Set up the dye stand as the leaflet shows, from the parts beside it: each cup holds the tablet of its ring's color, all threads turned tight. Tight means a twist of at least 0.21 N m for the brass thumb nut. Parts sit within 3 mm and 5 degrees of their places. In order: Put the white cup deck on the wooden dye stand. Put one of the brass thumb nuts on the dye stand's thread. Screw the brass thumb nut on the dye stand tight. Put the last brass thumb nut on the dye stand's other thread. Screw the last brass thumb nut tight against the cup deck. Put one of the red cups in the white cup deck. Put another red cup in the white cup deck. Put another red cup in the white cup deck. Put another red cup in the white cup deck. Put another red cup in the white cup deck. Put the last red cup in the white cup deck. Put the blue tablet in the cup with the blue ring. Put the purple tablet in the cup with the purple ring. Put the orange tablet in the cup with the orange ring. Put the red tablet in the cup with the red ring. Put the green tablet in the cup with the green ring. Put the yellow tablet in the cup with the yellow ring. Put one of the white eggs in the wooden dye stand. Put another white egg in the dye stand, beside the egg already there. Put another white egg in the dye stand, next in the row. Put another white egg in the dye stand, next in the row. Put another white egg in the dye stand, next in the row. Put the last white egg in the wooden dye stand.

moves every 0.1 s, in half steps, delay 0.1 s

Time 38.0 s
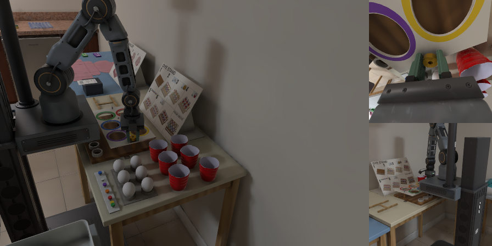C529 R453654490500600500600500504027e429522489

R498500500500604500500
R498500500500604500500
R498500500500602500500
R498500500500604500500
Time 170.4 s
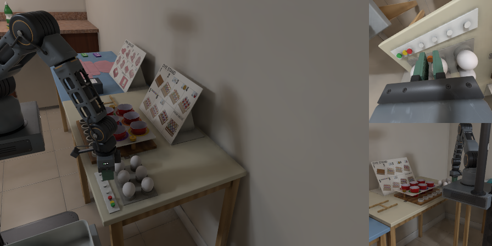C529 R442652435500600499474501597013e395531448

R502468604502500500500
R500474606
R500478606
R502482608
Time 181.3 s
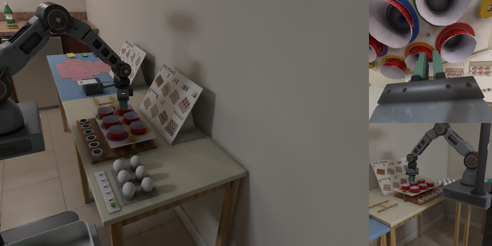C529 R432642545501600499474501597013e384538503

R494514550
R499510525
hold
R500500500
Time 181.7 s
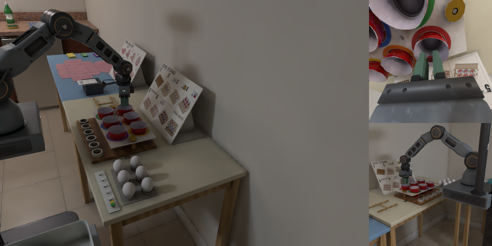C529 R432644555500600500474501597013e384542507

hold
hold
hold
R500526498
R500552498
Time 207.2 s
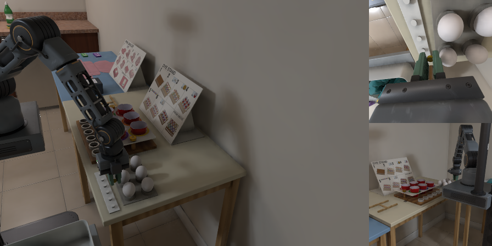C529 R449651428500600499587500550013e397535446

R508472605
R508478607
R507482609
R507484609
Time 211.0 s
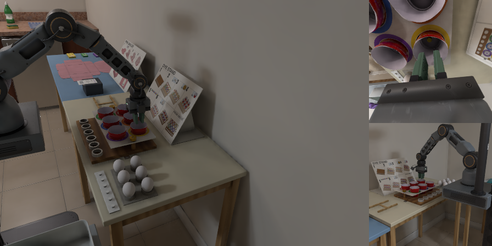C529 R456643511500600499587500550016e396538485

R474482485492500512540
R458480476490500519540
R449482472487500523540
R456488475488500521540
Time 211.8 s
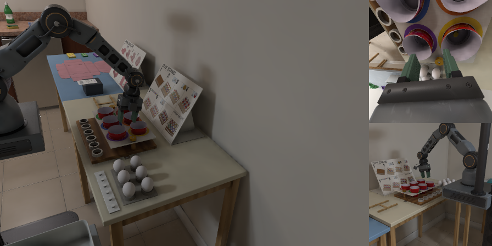C529 R444639504481598488585522548059e394535484

hold
R500500500
hold
hold
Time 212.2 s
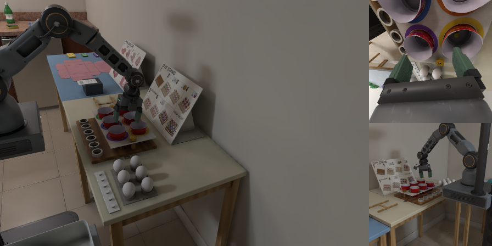C529 R443639504480597488585523548093e394535484

hold
R500526500
R500552500
R500572500
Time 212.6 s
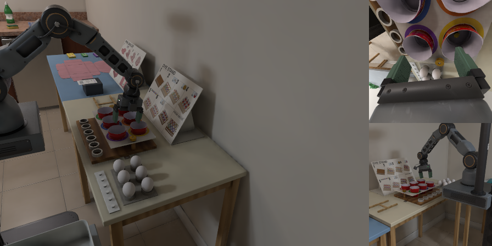C529 R443643504480597488584523548093e396538485

R500578500
R500564500
R500542500
R500524500
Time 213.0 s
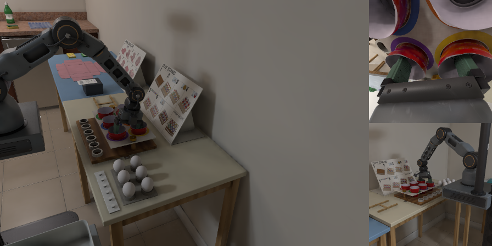C529 R443657504480597488584523548093e401546487

R500516500
R500508500
hold
R500502500
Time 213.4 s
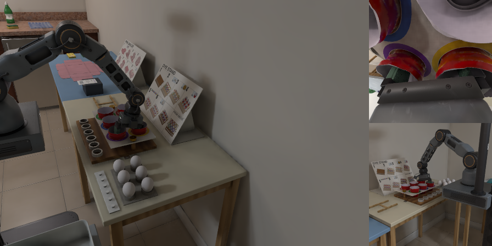C529 R444660504481597489585522548093e402547488

R502502502
R502502502
R502502502
hold
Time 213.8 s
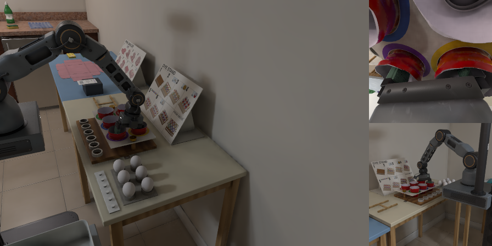C529 R444660504481598489585522549093e402548488

R500500500
R500484500
R500462500
R500438500
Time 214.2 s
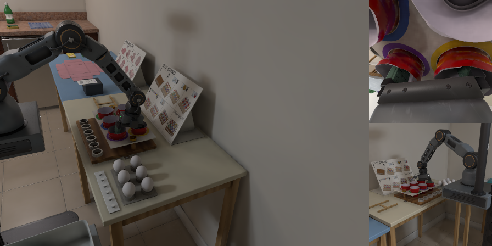C529 R444658504481597489585522548093e401545487

R500426498
R500434498
R503450495
R512466487
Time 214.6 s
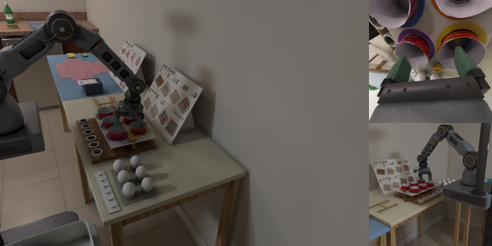C529 R444644504481597489585522548093e396537485

R520474479
R515486483
hold
hold
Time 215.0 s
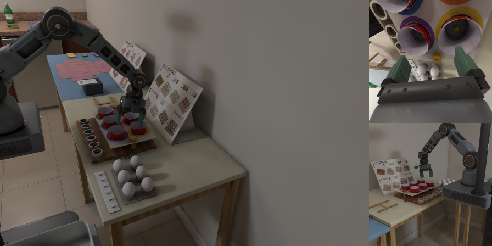C529 R447639500481597489585523548093e396536483

hold
R505492487502492498460
R510488471503484495500
R517492454503478493500
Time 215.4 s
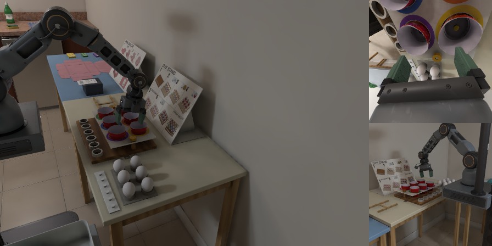C529 R448638499482598488583521552093e395535481

R520502441505472493500
R523508436507468492500
R523514434507468492500
R525516433507468492500
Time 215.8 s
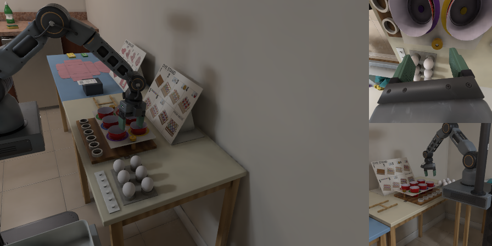C529 R452639486490599490570515570064e396533474

R523518434507468494500
R523520436507468494500
R522524438507468494500
R520528441509468494500
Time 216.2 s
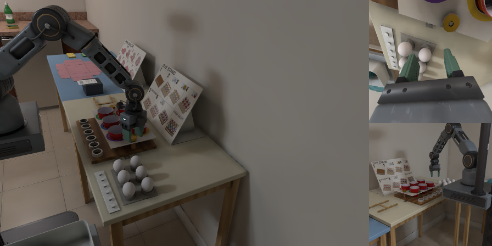C529 R457643471496600493552507585053e398535467

R519528445509470494500
R514528460505476497500
R510524478503482497500
R504514491
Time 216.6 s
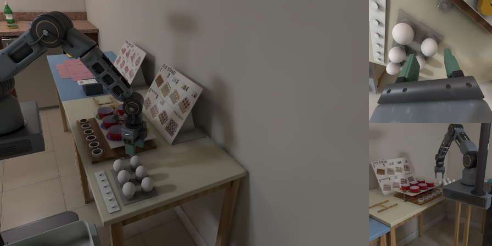C529 R461649461500600499533501594053e402539461

hold
R500500500500500500500
hold
hold
R500518500
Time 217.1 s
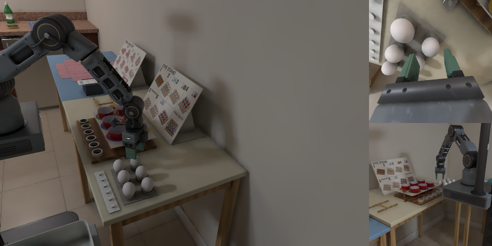C529 R461650460501600499531500595053e402539461

R500538500
R500550500
R500548500
R500538500
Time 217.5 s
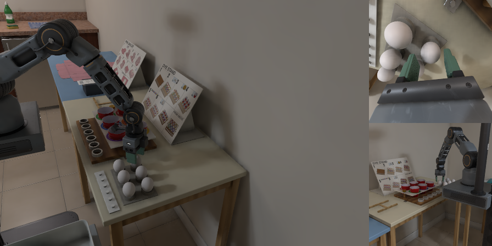C529 R461659460500600499531501595053e406545461

R500526500
R500512500
hold
R500500500
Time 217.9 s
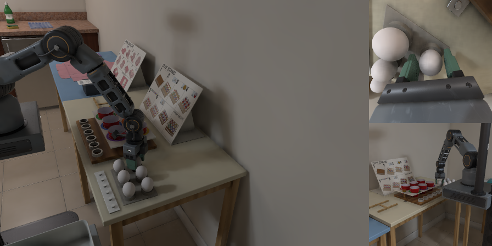C529 R461663460501600499531500595053e407547461

R500500500500500500484
hold
hold
hold
hold
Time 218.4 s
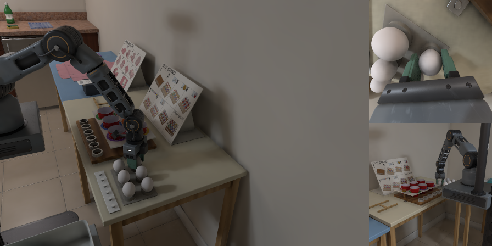C529 R461663460501600499531500595043e407547461

hold
hold
R500500500500500500493
R500500500500500500504
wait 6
R500480500
R498460502500496500500
R493442508500484500500
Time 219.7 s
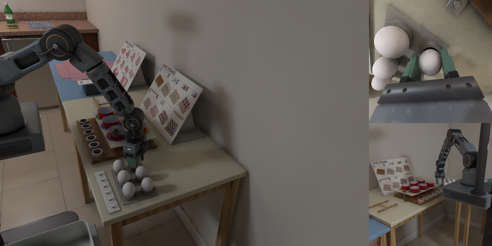C529 R461659460501600499530500595043e406544461

R485434515500472500500
R473434526500466500500
R459442539500464502500
R451452549500464502500
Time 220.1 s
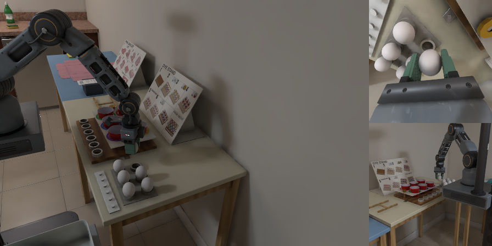C529 R454644467501600500503500600043e397533464

R446462552500464500500
R442472555500464500500
R441480558500464502500
R441486560500464502500
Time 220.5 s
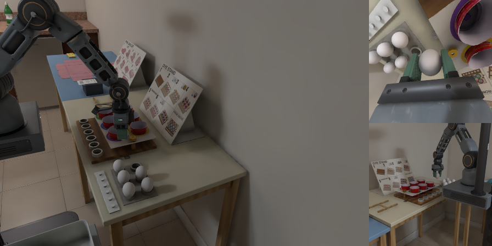C529 R443639478501600500478501598043e388525469

R439488560500464502500
R439492560500464500500
R439496560500462500500
R439498560500464502500
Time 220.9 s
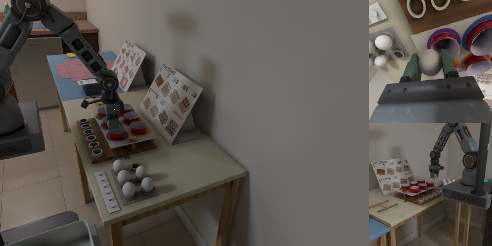C529 R428637494501600499449501586043e380520475

R439500560500464502500
R439504560502464500500
R439506560502464500500
R439508560500464500500
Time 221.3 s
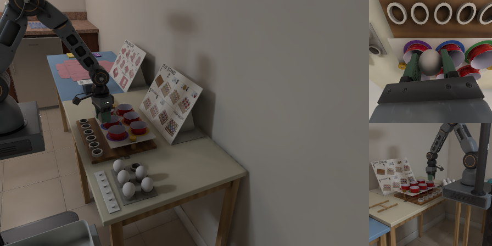C529 R416638505501600500430501571043e374518481

R439510560500462502500
R441512560500462502500
R441516560500464502500
R439518560500464500500
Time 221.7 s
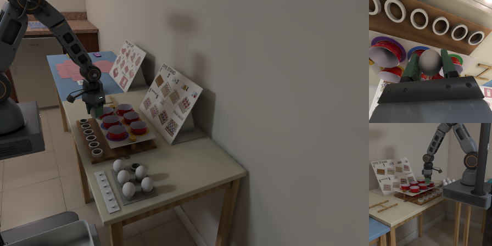C529 R403640519500600500413501549043e369519488

R441520560502464500500
R443522557502464502500
R445526557500464502500
R445534557500464500500
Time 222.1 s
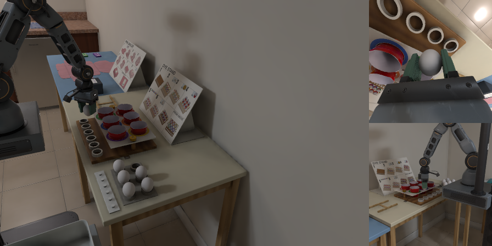C529 R390645531500600500403500523043e365522497

R450538552500466500500
R465538536502472502500
R480534521502480502500
R493520508500490500500
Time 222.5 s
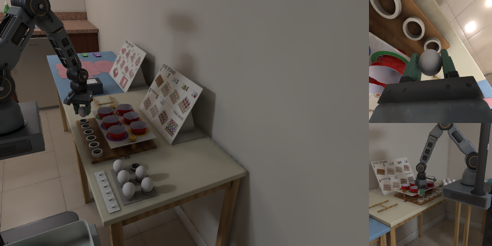C529 R382653540500600500400500502043e364527507

hold
hold
hold
R500500500
R498508500
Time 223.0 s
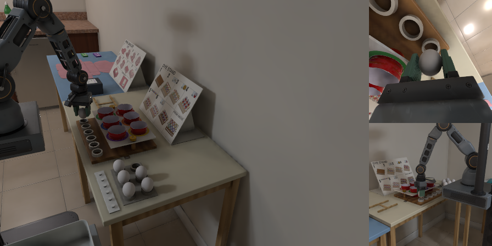C529 R382654540500600500400500500043e364528507

R498524500
R500530500
R500524500
R500514498502500500510
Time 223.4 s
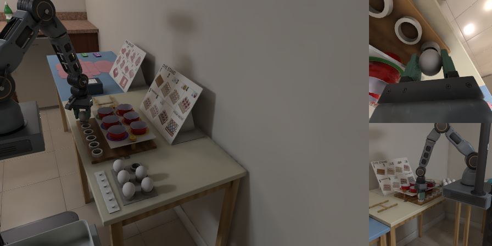C529 R382660540500600500400500500043e365532511

R500506500502500500509
hold
hold
hold
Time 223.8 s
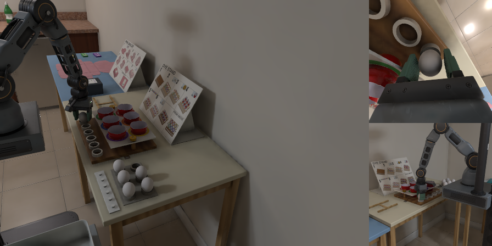C529 R382660540500600501400500500052e366532511

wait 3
R500476500
R502450500500500500503
R505440495
R511442483
